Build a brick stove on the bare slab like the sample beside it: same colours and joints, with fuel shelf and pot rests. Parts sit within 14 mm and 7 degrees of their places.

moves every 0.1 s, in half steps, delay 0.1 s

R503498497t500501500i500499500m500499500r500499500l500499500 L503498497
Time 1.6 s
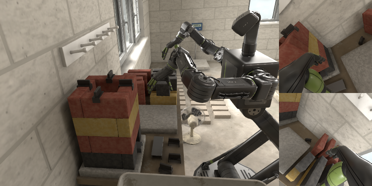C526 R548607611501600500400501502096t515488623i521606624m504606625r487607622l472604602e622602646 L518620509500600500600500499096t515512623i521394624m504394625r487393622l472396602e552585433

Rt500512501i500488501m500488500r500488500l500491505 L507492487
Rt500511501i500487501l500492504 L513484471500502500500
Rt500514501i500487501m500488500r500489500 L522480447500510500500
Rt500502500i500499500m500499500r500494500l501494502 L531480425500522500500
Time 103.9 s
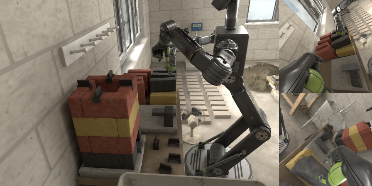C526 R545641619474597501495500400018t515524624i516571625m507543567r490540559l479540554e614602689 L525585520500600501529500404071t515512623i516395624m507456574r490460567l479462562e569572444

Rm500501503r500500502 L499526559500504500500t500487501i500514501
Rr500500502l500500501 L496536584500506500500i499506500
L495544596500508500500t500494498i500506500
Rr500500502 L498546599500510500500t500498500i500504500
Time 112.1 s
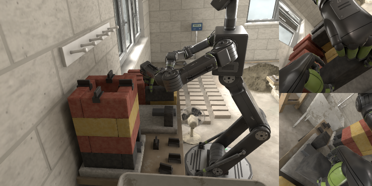C526 R535654579475597504486500401032t515514625i516577626m507545563r490543556l478542551e589617663 L508653581501600500486500401032t516485625i515422625m507455563r490458556l478458551e534600490

R504540493 L501538496499502501500e503514506
R506520500t503532492 L503518500e502510507
R506504500 L503502500e502506504
Le500500503
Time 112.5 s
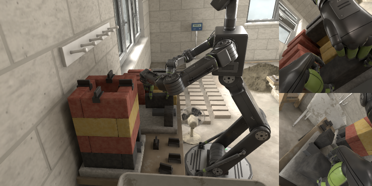C526 R534664576475597504486500401032t515514625i516577626m507545563r490543556l478542551e590622660 L508663579501600500485500401032t516485625i515422625m507455563r490458556l478458551e535604490

hold
hold
R507494501 L503492503
R507496501499502501500 L506494503
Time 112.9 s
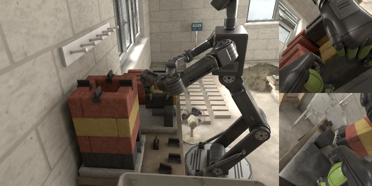C526 R534665575474597504486500401032t515514624i516578626m507545563r490543556l478542551e590622660 L507663578500600500485500401032t516485625i515422625m507455563r490458556l478458551e536604489

R509500503500502503500 L507498504500500503500
R509500503500500503500 L507498504
R509500503499500504500t504531492 L506498503500500503500t500469492r500499499
R509500503 L506496503500500503500
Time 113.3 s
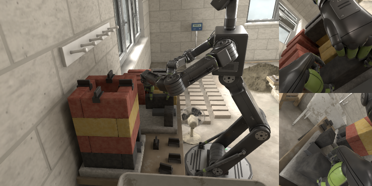C526 R535666576473596504485500401032t515514624i516578626m507545563r490543556l478542551e591622660 L508664579499600500485500401032t516485625i515422625m507455563r490458556l478458551e536605490

R507502501 L506498503500500503500
R506502500 L504500501
R506504500 L503504500
R504504501 L501504501
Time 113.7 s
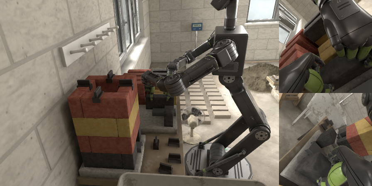C526 R535668576472596503485499401032t516514624i516578626m507545563r490543556l478542551e592624660 L509666579498600500485499401032t515485625i515421625m507455563r490457556l478458551e536605489

R504490501 L504490501
hold
L501492501
R504492501
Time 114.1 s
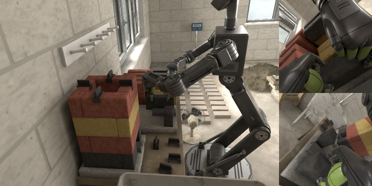C526 R535668576472596504485499401032t516514624i516578626m507545563r490543556l478542551e592624660 L509666579498600500485499401032t515485624i515421625m507455563r490457556l478458551e536606490

hold
hold
R504498501t502524496i501476495 L501498501t500476495i502524495
Rt501508499i500492499 Lt500492499i501508499
Rt500499500i500501500 Lt500501500i500499500
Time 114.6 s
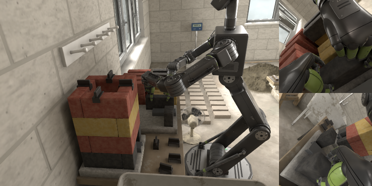C526 R535668576472596503485499401032t516514624i516578626m507545563r490543556l478542551e593624660 L509666579498600500485499401032t515485624i515422625m507455563r490457556l478458551e536606490

Rt501497500i501503500 Lt500503500i500497500
Rt501495500i501504500 Lt500504500i500495500
Rt500490500i500509500m500499505r500498504l500498504 Lt500508500i500490500m500501505r500502504l501502503
Rt499494500m500499506r500499504l500499503 Lt500507500i500494500m500501506l500501503
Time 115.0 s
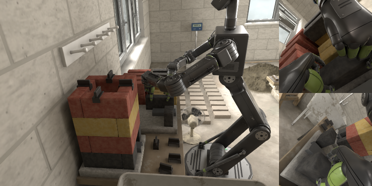C526 R535668576472596503485499401037t516511624i516582626m507545563r490543556l478542551e592624660 L508666579498600500485500401037t515489625i515418625m507455563r490457556l478458551e536606490

Rt499497500i499503500m500500506r500498507l501498506 Lt500503500i500498500m500500506r500502507l501502505
R501496501t499501500m500500506l501499502 L503496500m500500506l500501503
R503480500m500500505r500500504l500500502 L503478500m500500505r500500504
R504462504r500500502l500500502 L504460504t500499500m500501504r500500502l500500502
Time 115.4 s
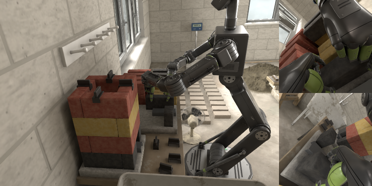C526 R536668576472596503485499401045t515506624i516588626m507544571r490540563l478540556e592624661 L508665579498600500485499401045t515494625i516413625m507456571r490460563l478460556e536606490

R509454525t500501500m499500502r500500502 L508452524r500500502
R513452548500500503500 L514452546500500503500r500500502
R520456570502502504500r500500502l501500502 L522456570500502506500r500500502l500500502
R526460584502504507500 L527460585500504508500
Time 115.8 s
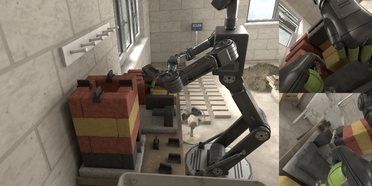C526 R537658583470595503485499401044t515507624i515587626m506544574r490541565l478540558e594619666 L510656586496600500485499401044t515494625i516413625m507457574r490460565l478460558e534603492

R529464590502504507500 L534462592502504510500e480484569
R532468589503504508500 L534464592503504511500l501501501
R531468587503504508500l500499500 L533466591503504511500
R530470585503504508500 L533466588503504511500
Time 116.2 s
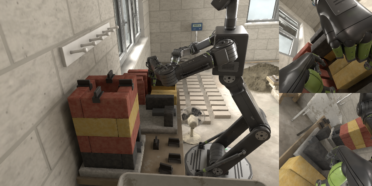C526 R543650603465593506481499402044t515507624i515587626m506544574r490541566l479540559e606613680 L516648606489599501482499402044t515494625i516413625m507457574r490460566l479461560e530600507

R529470587503504508500 L533468588505504513500
R529470587502504510500 L533468588503504514500
R529472587503504508500 L534470589502504513500
R530476585503504508500 L533472588503504511500e512478584
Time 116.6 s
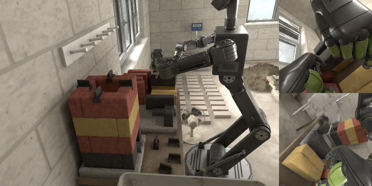C526 R549644622459591508478499402044t515507624i515587626m506544574r490541566l478539559e625603692 L523642626480598504479499402044t515494625i516413625m507457574r490460566l479461560e529597524

R526480584 L527476585503504508500
R520484579503500503500 L523482578503502506500
R512498558501500501500 L516498556e518484557
R507510531 L508508532e510480534
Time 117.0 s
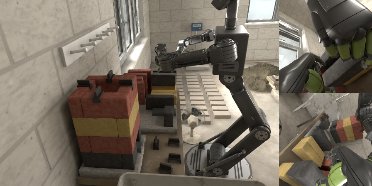C526 R554640641455589510477500403044t515507624i515587626m506544574r490541566l478539559e642591696 L529638645475597505477499403044t515494625i516413625m507457574r490460566l479461560e533593543

R503508511 L502506510
L503500500
hold
hold
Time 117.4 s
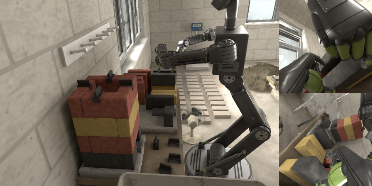C526 R555642644455589510477499403044t515507624i515587626m506544574r490541566l478539559e645589697 L529639648475597506477500403044t515494625i516413625m507457574r490460566l479461560e534590547

R500510494 L500512497
R496524493 L500528497
R494536492501502499500 L498542496
R497542492 L500546494
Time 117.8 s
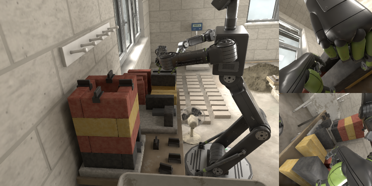C526 R554646643456589510477500403044t515507624i515587626m506544574r490541566l478539559e644591696 L529644648475597506477500403044t515494625i516413625m507457574r490460566l479461560e535592547

R498538493 L501540496501502501500
R501528496 L503530497
R503514497 L503516497
hold
